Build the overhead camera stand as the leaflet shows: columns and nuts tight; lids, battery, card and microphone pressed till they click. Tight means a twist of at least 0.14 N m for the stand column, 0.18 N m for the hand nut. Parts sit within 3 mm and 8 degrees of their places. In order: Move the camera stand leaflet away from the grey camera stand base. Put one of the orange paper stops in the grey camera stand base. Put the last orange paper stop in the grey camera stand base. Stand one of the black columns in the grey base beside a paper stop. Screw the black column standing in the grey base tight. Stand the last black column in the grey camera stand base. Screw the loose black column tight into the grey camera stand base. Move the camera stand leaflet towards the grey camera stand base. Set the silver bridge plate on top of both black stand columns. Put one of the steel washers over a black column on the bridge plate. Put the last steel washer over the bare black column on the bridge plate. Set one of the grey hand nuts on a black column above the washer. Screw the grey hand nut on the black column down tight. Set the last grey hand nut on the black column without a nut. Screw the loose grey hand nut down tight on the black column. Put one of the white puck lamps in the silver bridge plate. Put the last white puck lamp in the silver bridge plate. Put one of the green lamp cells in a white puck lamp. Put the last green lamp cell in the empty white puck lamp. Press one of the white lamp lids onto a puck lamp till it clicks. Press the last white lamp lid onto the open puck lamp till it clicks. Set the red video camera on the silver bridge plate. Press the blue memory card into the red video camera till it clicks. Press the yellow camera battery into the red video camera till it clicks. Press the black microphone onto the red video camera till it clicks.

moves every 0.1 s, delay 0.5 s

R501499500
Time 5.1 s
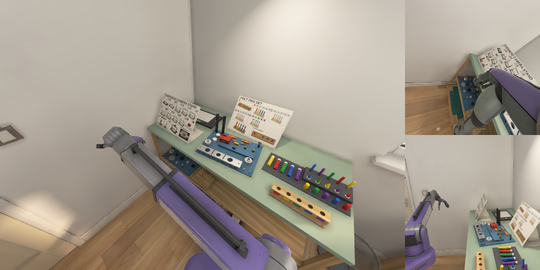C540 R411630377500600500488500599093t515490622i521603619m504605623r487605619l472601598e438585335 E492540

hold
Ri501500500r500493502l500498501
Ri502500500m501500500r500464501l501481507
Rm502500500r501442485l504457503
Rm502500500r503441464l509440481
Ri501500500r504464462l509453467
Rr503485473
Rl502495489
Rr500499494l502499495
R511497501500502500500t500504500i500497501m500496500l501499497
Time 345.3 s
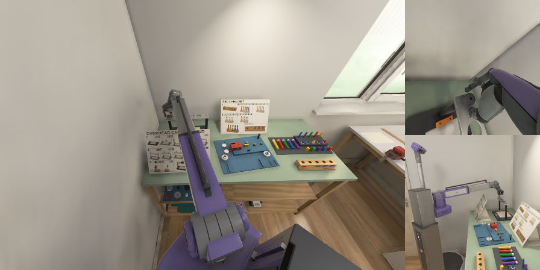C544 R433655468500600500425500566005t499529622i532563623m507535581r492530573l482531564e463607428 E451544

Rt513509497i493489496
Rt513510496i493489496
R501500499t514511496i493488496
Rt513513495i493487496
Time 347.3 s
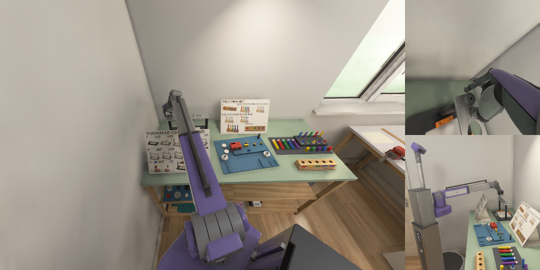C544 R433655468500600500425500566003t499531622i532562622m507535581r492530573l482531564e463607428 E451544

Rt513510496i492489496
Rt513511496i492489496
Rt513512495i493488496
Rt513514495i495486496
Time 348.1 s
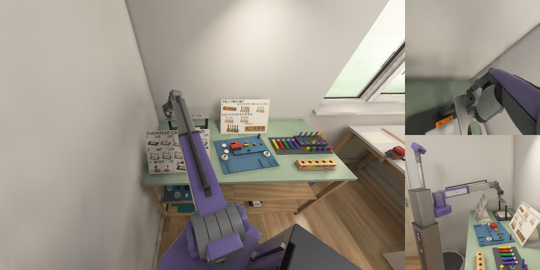C544 R433655468500600500425500566005t508529622i523563623m507535581r492530573l482531564e463607428 E451544

Rt499496499i501504500
Rt494498500i506502500
Rt488502500i512498500
Rt485506500i514494500
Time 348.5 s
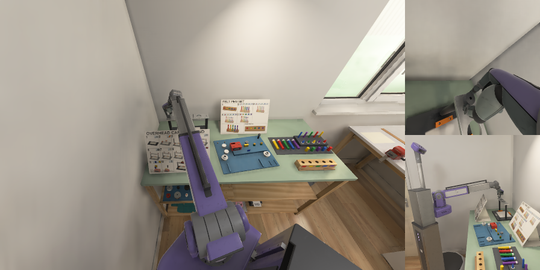C544 R433655468500600500425500566008t516527622i515565623m507535581r492530573l482531564e463607428 E451544

Rt488508500i510492500
Rt497509500i503491499
Rt506512499i496488498
Rt511514498i492486496
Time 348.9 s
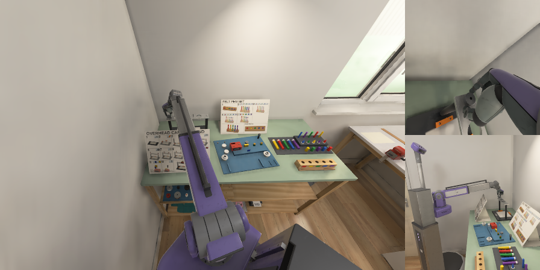C544 R433655468500600500425500566014t512523621i520569623m507535581r492530573l482531564e463607428 E451544

Rt512509499i493489497
Rt512509498i493489497
Ri493489497
Rt513510497
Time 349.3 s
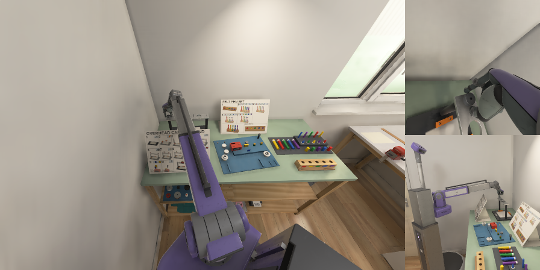C544 R433655468500600500425500566000t500532622i531560622m507535581r492530573l482531564e463607428 E451544

Rt513511496i493489496
Rt514512495i493489496
Rt513513495i493487496
Rt512514495i495486496
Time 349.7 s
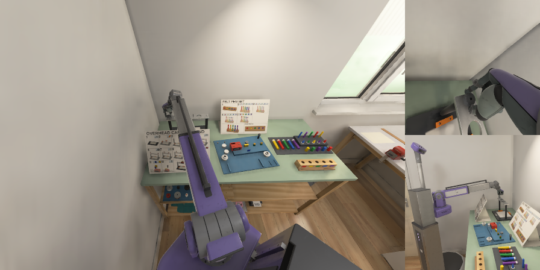C544 R433655468500600500425500566000t503532622i528559622m507535581r492530573l482531564e463607428 E451544

hold
Rt503499500i497500500
Rt501496499i499503500
Rt500495499i499504500
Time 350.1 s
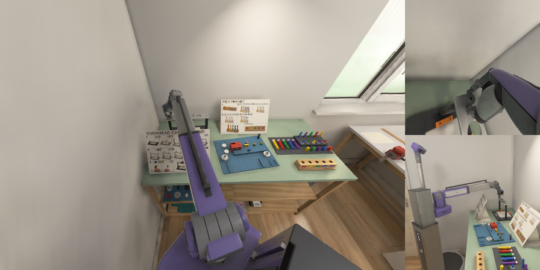C544 R433655468500600500425500566006t509528622i522564623m507535581r492530573l482531564e463607428 E451544

Rt497497500i504503500
Rt491500500i510500500
Rt485505500i514496499
Rt486508500i513493500
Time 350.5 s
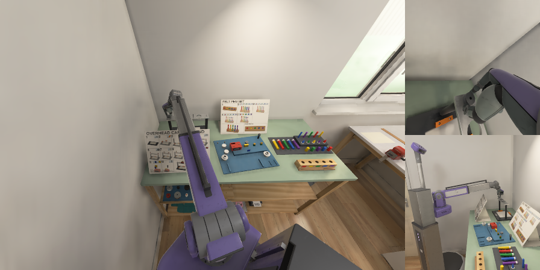C544 R433655468500600500425500566010t515526622i515566623m507535581r492530573l482531564e463607428 E451544

Rt493509500i506492499
Rt503511499i498489498
Rt510514498i493486497
Rt511513497i492486496
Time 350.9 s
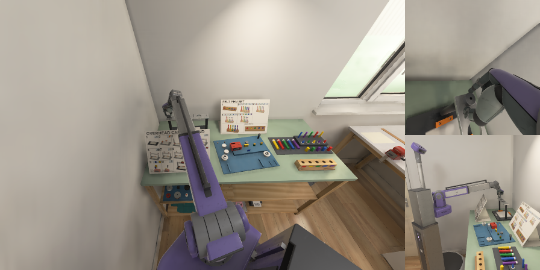C544 R433655468500600500425500566014t509523622i523568623m507535581r492530573l482531564e463607428 E451544

Rt512509499i493489497
Rt512508498
Rt513509497i493489496
Rt513510496i493489496
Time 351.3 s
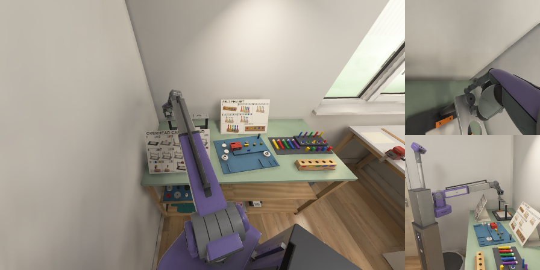C544 R433655468500600500425500566000t501534622i531559622m507535581r492530573l482531564e463607428 E451544

Rt513511496i492488496
Rt513513495i493487496
Rt512514495i495486496
Rt511515495i497485496
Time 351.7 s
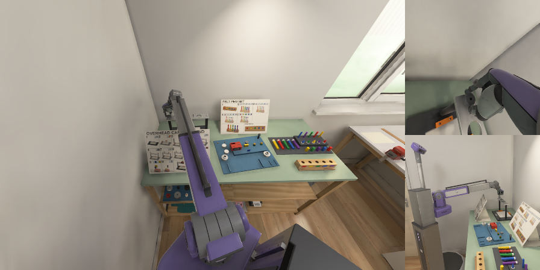C544 R433655468500600500425500566000t503532622i528559622m507535581r492530573l482531564e463607428 E451544

hold
Rt502498500i498502500
Rt500495499i499505500
Rt498496499i502504500
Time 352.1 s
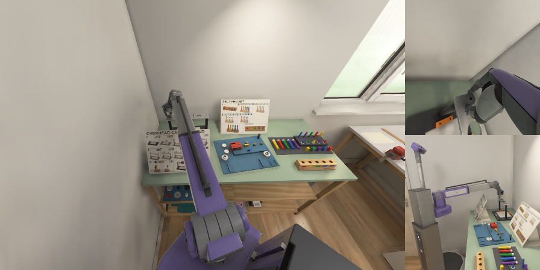C544 R433655468500600500425500566007t511528622i520564623m507535581r492530573l482531564e463607428 E451544

Rt492498500i507502500
Rt487503500i513497500
Rt485507500i514493500
Rt490508499i509492499
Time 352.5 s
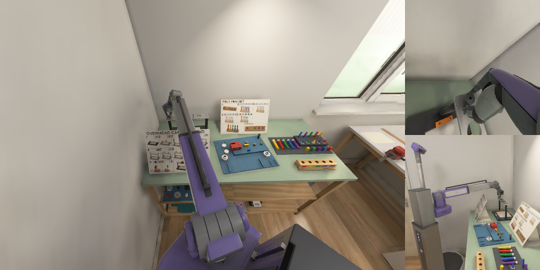C544 R433655468500600500425500566010t516526622i515566623m507535581r492530573l482531564e463607428 E451544

Rt499510500i501491499
Rt507513498i494488497
Rt511514498i492486496
Rt512509499i493489497
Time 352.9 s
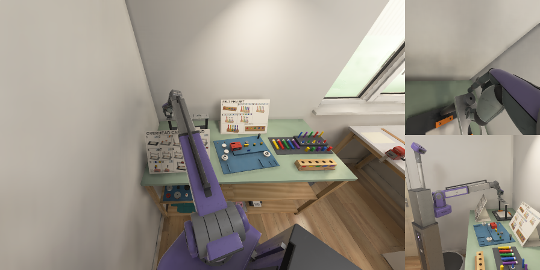C544 R433655468500600500425500566012t506525622i526567623m507535581r492530573l482531564e463607428 E451544

Rt512508498
Rt512509498i493489497
Rt512510496i493488496
Rt513511496i493488496
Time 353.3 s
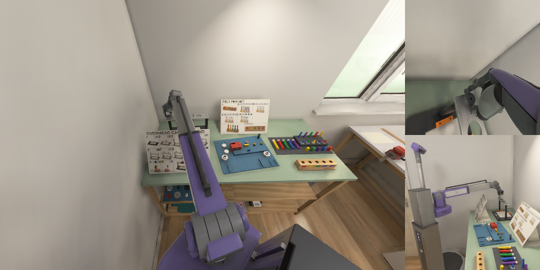C544 R433655468500600500425500566000t501534621i530559622m507535581r492530573l482531564e463607428 E451544

Rt513512495i494487496
Rt513513495i495486496
Rt511515495i496486496
hold
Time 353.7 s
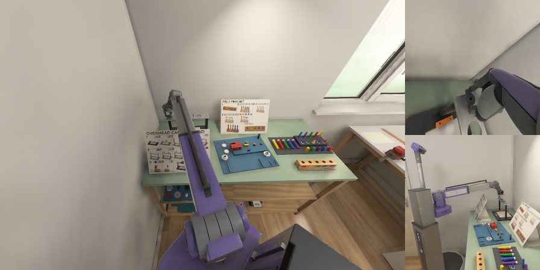C544 R433655468500600500425500566002t504531622i527561623m507535581r492530573l482531564e463607428 E451544

Rt503499500i497501500
Rt502496499i499504500
Rt500495499i500504500
Rt496497500i505503500
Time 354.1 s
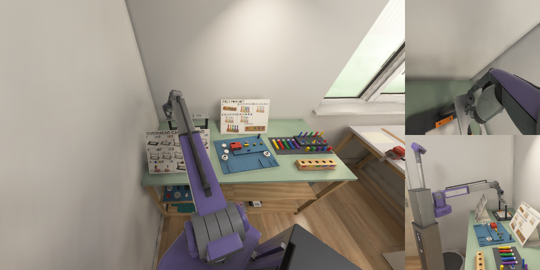C544 R433655468500600500425500566007t512528622i519564623m507535581r492530573l482531564e463607428 E451544

Rt489501500i511499500
Rt485506500i514495499
Rt487508500i512493499
Rt495509500i505492499
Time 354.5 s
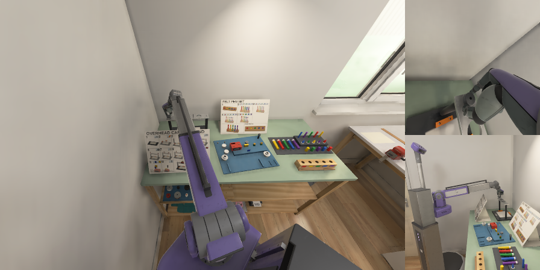C544 R433655468500600500425500566012t516525622i516567623m507535581r492530573l482531564e463607428 E451544

Rt504512499i496489498
Rt510514498i492485497
Rt512509499i493488497
Rt512509498
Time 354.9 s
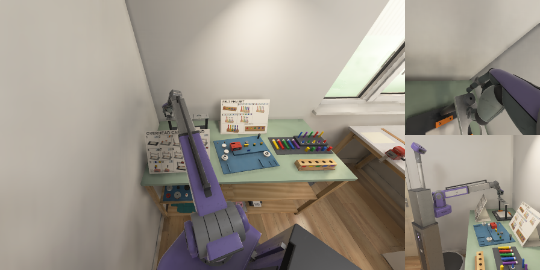C544 R433655468500600500425500566009t503526622i529566623m507535581r492530573l482531564e463607428 E451544

Rt512509498i493489497
Rt513510497i493489497
Rt513511496i492489496
Rt514512495i493489496
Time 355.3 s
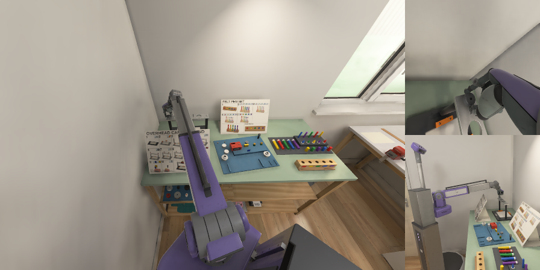C544 R433655468500600500425500566000t501534622i530559622m507535581r492530573l482531564e463607428 E451544

Rt514513495i494488496
Rt512514495i495486496
Rt510515495i496485496
Rt504500500i496501500
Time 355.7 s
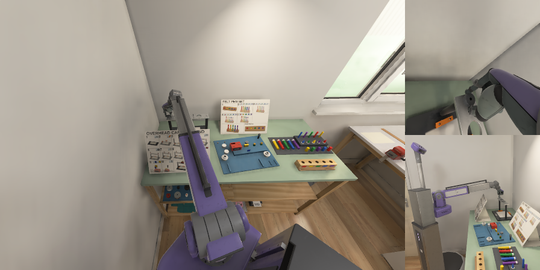C543 R438652465500600500424500565002t504531622i527560622m507535581r492530573l482531564e469604426 E451544

Rt501497499i498503500
Rt501495499i500504500
Rt498497499i502503499
Rt492499500i508501500
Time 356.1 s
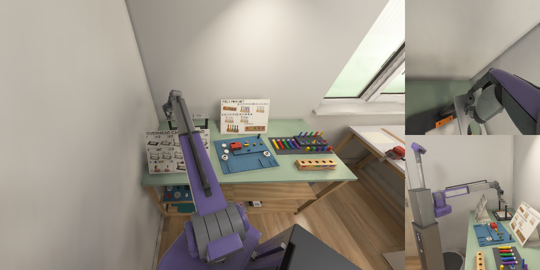C544 R433655468500600500425500566007t513528622i518565623m507535581r492530573l482531564e463607428 E451544

Rt486504500i513497499
Rt485507500i514493500
Rt491509500i508492500
Rt501511500i500490499
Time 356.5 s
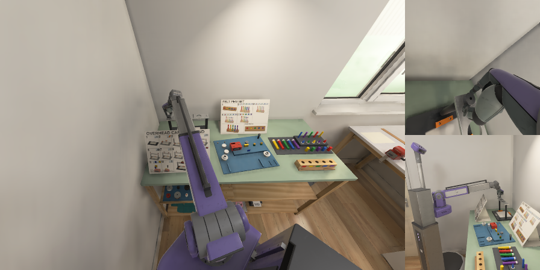C544 R433655468500600500425500566013t516524621i516568623m507535581r492530573l482531564e463607428 E451544

Rt509513498i493486497
Rt511514497i492486496
Rt512509499i493489497
Rt512509498
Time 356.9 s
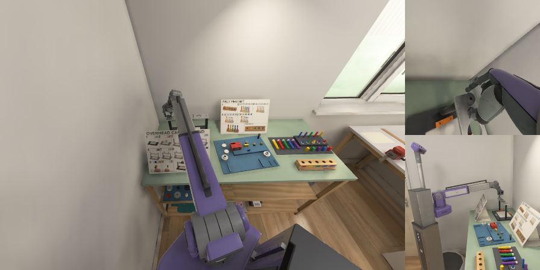C544 R433655468500600500425500566007t500528622i531564623m507535581r492530573l482531564e463607428 E451544

Rt513509498i493489497
Rt513510496i493489496
Rt514511496i493489496
Rt514512495i494488496
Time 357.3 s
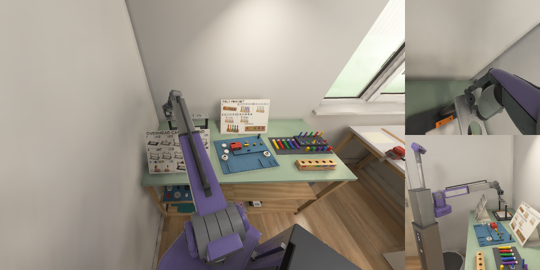C543 R438652465500600500424500565000t501534622i529559622m507535581r492530573l482531564e469604426 E451544

Rt513514495i495486496
Ri496485496
Rt509515495
Rt502498499i498501499
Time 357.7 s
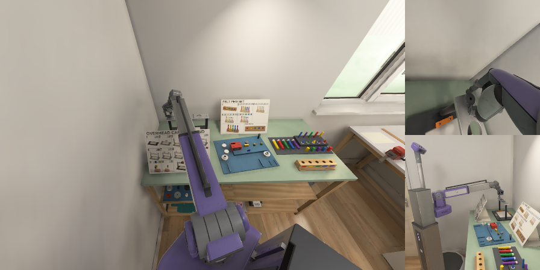C543 R438652465500600500424500565004t505530622i525562623m507535581r492530573l482531564e469604426 E451544

R500499499t501495499i500504500
Rt499496499i501504500
Rt494498500i506502500
Rt488502500i512498500
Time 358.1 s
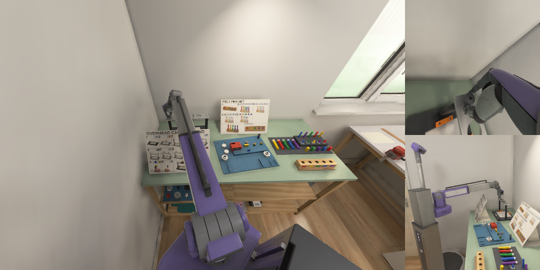C544 R433655468500600500425500566008t515528622i516565623m507535581r492530573l482531564e463607428 E451544

Rt484506500i514494500
Rt488508500i510493500
Rt497509500i503492499
Rt506512499i495488498
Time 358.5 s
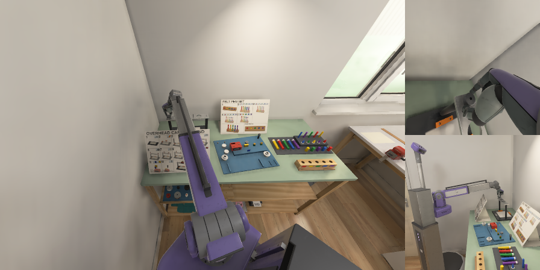C544 R433655468500600500425500566014t515523621i516569623m507535581r492530573l482531564e463607428 E451544

Rt511514498i492485496
Rt512509499i493489497
Rt512509498
Rt513510498i494490497
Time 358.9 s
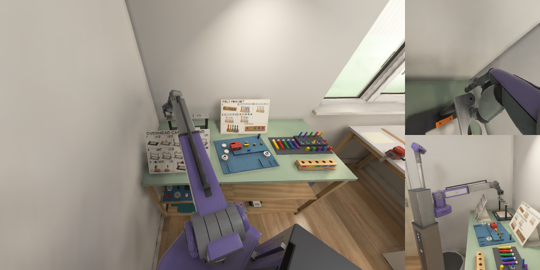C544 R433655468500600500425500566005t499529622i532563623m507535581r492530573l482531564e463607428 E451544

Rt513510497i494489497
Rt513511496i493489496
Rt514512495i493488496
Rt514513495i494488496
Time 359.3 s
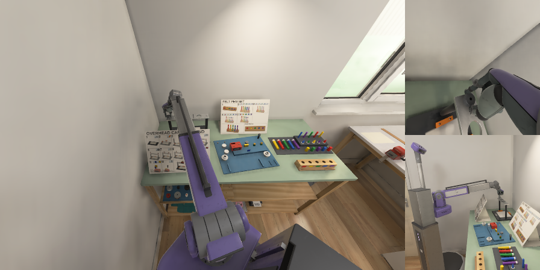C543 R438652465500600500424500565000t502533622i528559622m507535581r492530573l482531564e468604426 E451544

Ri495486496
Rt510515495i497485496
Rt503499500i497501500
Rt501497499i499504500
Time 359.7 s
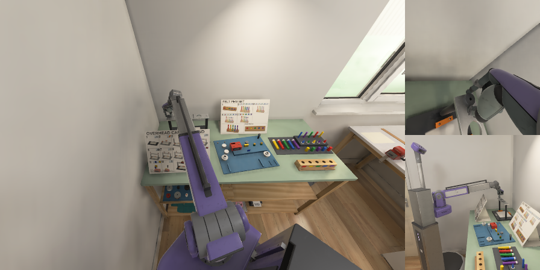C543 R438652465500600500424500565004t506529622i524562623m507535581r492530573l482531564e468604426 E451544

Rt500496499i500505500
Rt497497500i504503500
Rt490500500i510500500
Rt485505500i514496500
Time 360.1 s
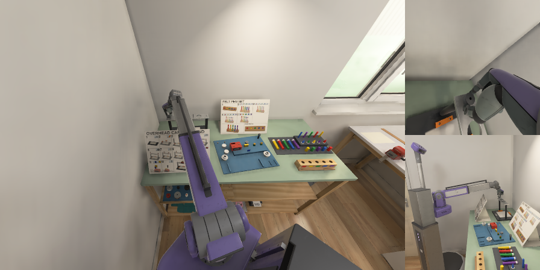C544 R433655468500600500425500566008t516527622i515564623m507535581r492530573l482531564e463607428 E451544

Rt486508500i513493500
Rt493509499i506492499
Rt503511499i498489498
Rt510514498i493486497
